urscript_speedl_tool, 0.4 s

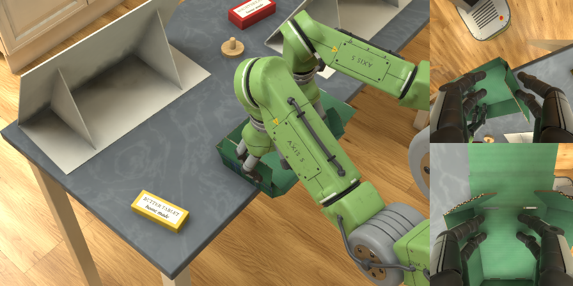R 144 992 845, 0 100 0, 75 0 -66, 56, tips 19 -36 146, 18 36 147, -18 35 147, -18 -36 147. L 84 912 679, 10 99 11, -94 13 -31, 53, tips 18 35 147, 18 -34 146, -18 -35 146, -18 35 147. Base. Camera 1008, -2 78 63, 100 3 0

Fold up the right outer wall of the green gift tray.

speedl(in_tool([0.000, 0.000, 0.000, 0.00, 0.00, 0.00]), a=5) # right
rq_move(127) # right
set_thumb([0.000, 0.000, 0.000]) # right
set_index([0.000, 0.000, 0.000]) # right
set_middle([0.000, 0.000, 0.000]) # right
set_ring([0.000, 0.000, 0.000]) # right
speedl(in_tool([-0.067, -0.090, 0.038, 0.00, 0.00, 0.00]), a=5) # left
rq_move(146) # left
set_thumb([0.000, 0.000, 0.000]) # left
set_index([0.000, 0.000, 0.000]) # left
set_middle([0.000, 0.000, 0.000]) # left
set_ring([0.000, -0.005, -0.002]) # left
set_base([0.000, 0.000, 0.000])
